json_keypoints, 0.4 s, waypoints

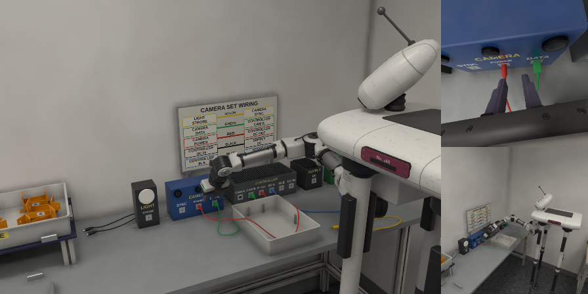R 823 289 103, 56 7 -82, 12 -99 0, 26. Base. Camera -593 829 838, 87 -37 -32, -40 -92 -3
{"arm": {"points": [755.2, 281.1, 202.0, 820.1, 312.0, 103.2, 825.4, 266.4, 103.1]}, "base": [0.0, 0.0, 0.000]}

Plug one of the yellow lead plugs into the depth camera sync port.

{"arm": {"points": [680.0, 136.0, 206.9, 728.6, 187.9, 107.5, 750.1, 147.2, 107.5]}, "base": [0.2, 0.1, 0.000]}
